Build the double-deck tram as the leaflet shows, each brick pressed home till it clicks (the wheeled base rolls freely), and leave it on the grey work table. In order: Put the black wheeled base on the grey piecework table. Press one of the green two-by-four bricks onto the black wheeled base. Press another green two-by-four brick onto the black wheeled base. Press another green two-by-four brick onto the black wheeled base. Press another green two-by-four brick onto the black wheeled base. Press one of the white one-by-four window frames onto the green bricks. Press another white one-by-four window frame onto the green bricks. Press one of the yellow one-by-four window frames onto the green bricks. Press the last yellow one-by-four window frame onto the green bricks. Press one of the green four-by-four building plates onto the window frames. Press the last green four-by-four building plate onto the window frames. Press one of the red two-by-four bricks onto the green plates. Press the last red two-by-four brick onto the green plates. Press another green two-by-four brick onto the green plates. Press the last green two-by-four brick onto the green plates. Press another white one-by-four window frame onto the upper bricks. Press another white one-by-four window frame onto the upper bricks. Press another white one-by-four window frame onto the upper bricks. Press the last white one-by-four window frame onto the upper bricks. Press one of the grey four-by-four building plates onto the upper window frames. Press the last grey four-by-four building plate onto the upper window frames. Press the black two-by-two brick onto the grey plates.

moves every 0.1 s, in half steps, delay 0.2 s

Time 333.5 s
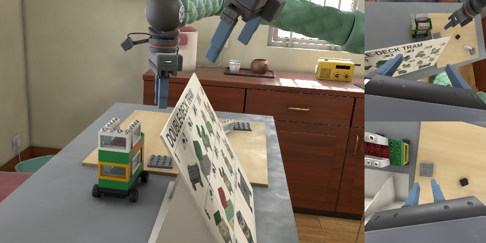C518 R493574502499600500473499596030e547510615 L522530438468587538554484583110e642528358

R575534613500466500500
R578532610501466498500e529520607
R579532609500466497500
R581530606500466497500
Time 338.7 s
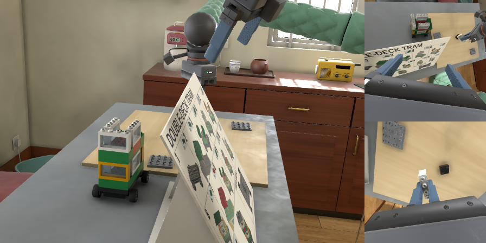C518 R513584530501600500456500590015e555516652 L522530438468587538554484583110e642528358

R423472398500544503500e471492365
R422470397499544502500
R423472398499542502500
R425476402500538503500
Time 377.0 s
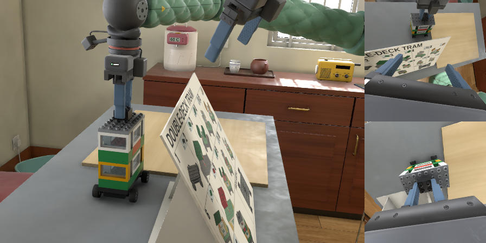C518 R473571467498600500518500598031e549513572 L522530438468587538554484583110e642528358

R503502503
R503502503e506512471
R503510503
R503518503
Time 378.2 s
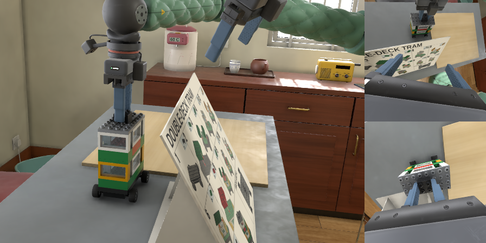C518 R473573467499600500518500598031e549513571 L522530438468587538554484583110e641528358

hold
hold
hold
R503496503500498503511
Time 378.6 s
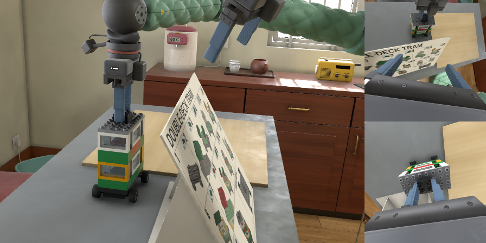C518 R473573467499600500518500598031e549513571 L522530438468587538554484583110e641528358

hold
R503496503500500500500
hold
hold
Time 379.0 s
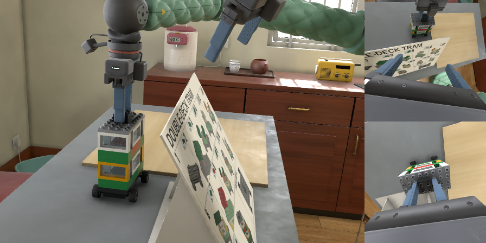C518 R473573467498600500517500599042e549512572 L522530438468587538554484583110e642528358

hold
R502476504
R503454505500500500540
R511436515499500502540
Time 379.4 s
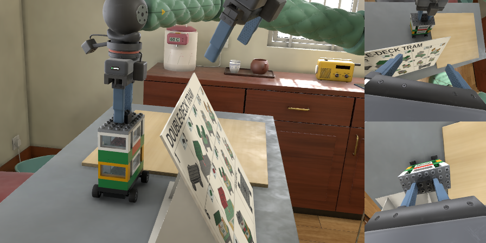C518 R473573467498600500518500598042e549512571 L522530438468587538554484583110e642528358

R524438527500500500540
R536452550500500500540
R549476563500500500525
R554488576
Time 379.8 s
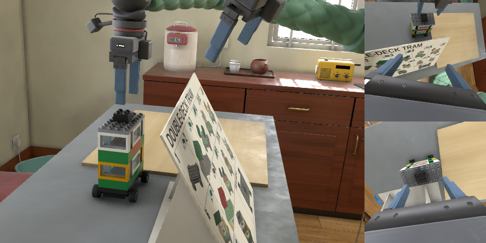C518 R476561471498600500518500598095e549506576 L522530438468587538554484583110e642528358

R560490575
R558492574
R558492571
R550492562
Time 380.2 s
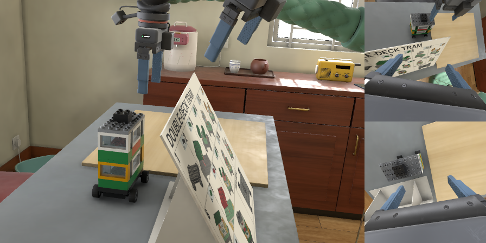C518 R487559485497600500518500598110e548501596 L522530438468587538554484583110e642528358

R537494549
R521498528
hold
R503498503
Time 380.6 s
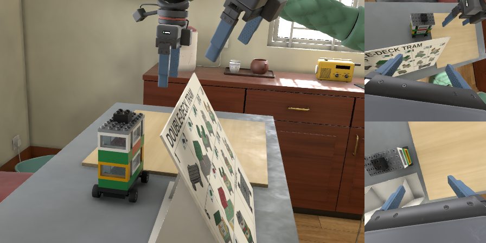C518 R496558496497600500518500598110e549498612 L522530438468587538554484583110e642528358

hold
hold
hold
hold
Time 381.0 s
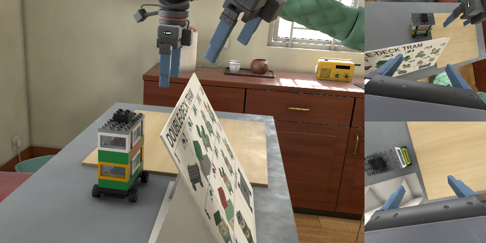C518 R496558497498600500518500598110e550498613 L522530438468587538554484583110e642528358

hold
hold
hold
hold
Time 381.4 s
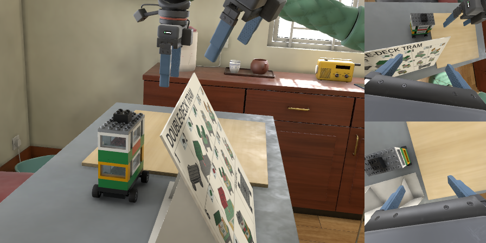C518 R496558497498600500518500598110e550498613 L522530438468587538554484583110e642528358

hold
hold
hold
hold
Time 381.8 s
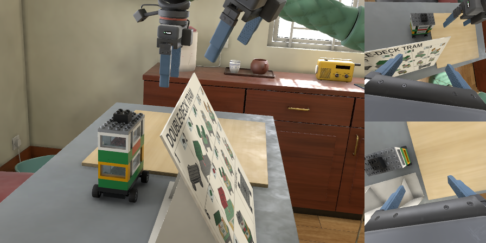C518 R496558497498600500518500598110e550498613 L522530438468587538554484583110e642528358

done
